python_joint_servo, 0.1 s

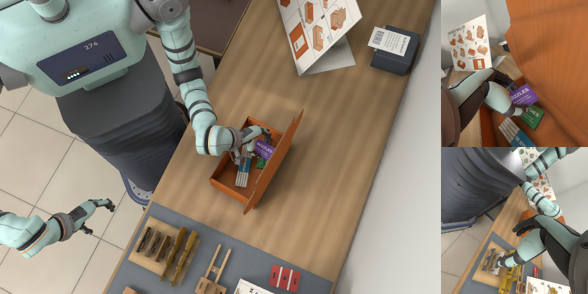R joints 43 53 -33 110 127 -97 -41, 409 -154 197, 17 9 -98, -48 88 0, 63, tips 13 2 105, 17 77 106, 3 77 106. L joints 10 -2 -4 113 3 -143 168, 396 330 100, 40 25 -88, 47 -88 -4, 35, tips 13 -14 104, 17 -61 105, 4 -61 105. Torso joints 265. Base. Camera 746 143 1212, -34 6 -94, 42 90 -9
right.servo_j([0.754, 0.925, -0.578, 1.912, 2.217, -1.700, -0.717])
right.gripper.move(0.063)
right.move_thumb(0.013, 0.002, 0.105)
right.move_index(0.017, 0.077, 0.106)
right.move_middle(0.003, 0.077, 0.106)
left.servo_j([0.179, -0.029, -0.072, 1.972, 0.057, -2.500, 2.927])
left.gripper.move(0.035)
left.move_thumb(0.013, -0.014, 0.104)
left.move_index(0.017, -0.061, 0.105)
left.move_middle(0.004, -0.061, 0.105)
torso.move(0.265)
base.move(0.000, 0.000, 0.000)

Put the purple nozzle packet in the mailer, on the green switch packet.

right.servo_j([0.754, 0.925, -0.578, 1.911, 2.217, -1.700, -0.718])
right.move_thumb(0.012, 0.002, 0.105)
left.servo_j([0.152, -0.016, -0.072, 1.869, -0.010, -2.334, 2.912])
left.gripper.move(0.020)
left.move_thumb(0.014, -0.033, 0.100)
left.move_index(0.017, -0.051, 0.103)
left.move_middle(0.004, -0.054, 0.103)
